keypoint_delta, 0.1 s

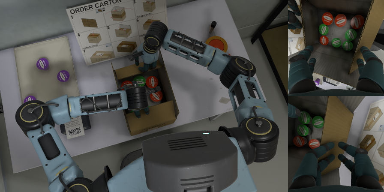R -5 1069 422, -21 97 -12, -50 -1 87, 8, tips 18 -11 130, 19 13 131, -19 13 131, -19 -10 130. L -31 1043 265, -4 97 23, 41 23 -88, 112, tips 18 66 130, 19 -63 131, -19 -63 131, -19 65 130. Base. Camera 1250, 0 97 26, 100 0 0

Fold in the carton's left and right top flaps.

R503521491502499496497499503t500496500i500500500m500500500r500497501 L495523526495494503505508479t501494502i500499500m500500500r500497501 B500500500
